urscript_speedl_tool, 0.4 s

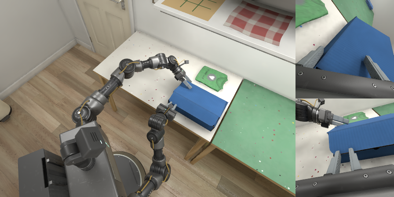R 144 908 491, 51 44 74, 83 0 -57, 22. L 285 956 683, 69 50 -53, -22 -55 -81, 106. Base. Camera 1060, -1 86 51, 100 1 0

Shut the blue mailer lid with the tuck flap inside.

speedl(in_tool([-0.019, -0.001, 0.020, -0.01, 0.09, 0.00]), a=5) # right
rq_move(203) # right
speedl(in_tool([0.000, 0.000, 0.000, 0.00, 0.00, 0.00]), a=5) # left
rq_move(9) # left
set_base([0.000, 0.000, 0.000])
